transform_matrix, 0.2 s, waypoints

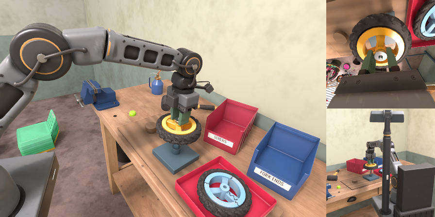R 608 81 188, 0 0 -100, 32 -95 0, 30. Camera 390 -392 519, 27 82 -50, 96 -29 5
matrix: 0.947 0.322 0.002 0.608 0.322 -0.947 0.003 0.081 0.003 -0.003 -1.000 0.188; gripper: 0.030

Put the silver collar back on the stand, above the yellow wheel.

matrix: 0.947 0.322 0.002 0.608 0.322 -0.947 0.004 0.081 0.004 -0.003 -1.000 0.184; gripper: 0.000
